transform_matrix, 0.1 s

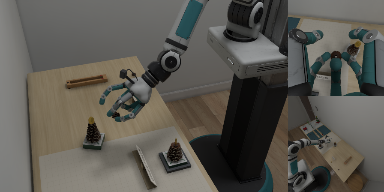R 669 292 194, 78 16 -61, -36 -68 -64, 50, tips 0 -57 147, 54 -18 147, 13 17 148, 12 -17 94, -20 -7 148. Base. Camera 785 1111 891, -20 -77 -60, -97 25 0
matrix: 0.512 -0.362 0.779 0.669 -0.719 -0.677 0.159 0.292 0.470 -0.641 -0.607 0.194; gripper: 0.050; thumb: 0.000 -0.057 0.147; index: 0.054 -0.018 0.147; middle: 0.013 0.017 0.148; ring: 0.012 -0.017 0.094; little: -0.020 -0.007 0.148
base: 0.000 0.000 0.000

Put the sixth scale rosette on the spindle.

matrix: 0.546 -0.329 0.771 0.625 -0.693 -0.694 0.195 0.319 0.470 -0.641 -0.607 0.193; gripper: 0.049; index: 0.055 -0.018 0.147; middle: 0.011 0.015 0.147; ring: 0.012 -0.017 0.093; little: -0.017 -0.005 0.147
